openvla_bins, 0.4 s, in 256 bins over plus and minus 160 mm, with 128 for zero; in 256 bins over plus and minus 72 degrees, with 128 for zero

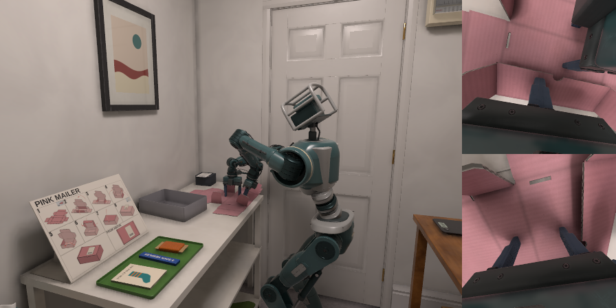R 10 260 1835, 1 99 17, 94 5 -33, 80. L 80 256 1749, -33 90 28, 35 -16 92, 0. Base. Camera 574, -1 -99 -17

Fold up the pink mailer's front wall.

128 128 128 128 128 128 186 136 114 123 127 128 125 1 128 128 128
